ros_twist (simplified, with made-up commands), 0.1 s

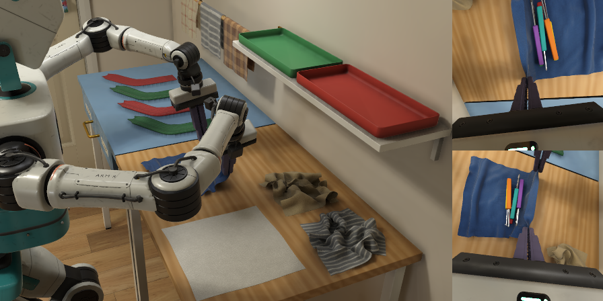R 551 -77 834, 15 45 -88, 98 1 18, 3. L 555 116 835, 17 0 -99, -99 2 -17, 4. Base. Camera 96 -1138 1554, 34 80 -50, 92 -39 0

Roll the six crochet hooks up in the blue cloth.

right_twist: {linear: {x: -0.053, y: -0.005, z: 0.025}, angular: {x: -0.13, y: -0.30, z: -0.04}}
right_gripper: {position: 0.004}
left_twist: {linear: {x: -0.060, y: 0.001, z: 0.024}, angular: {x: 0.00, y: -0.30, z: -0.06}}
left_gripper: {position: 0.006}
cmd_vel: {linear: {x: 0.000, y: 0.000}, angular: {z: 0.00}}
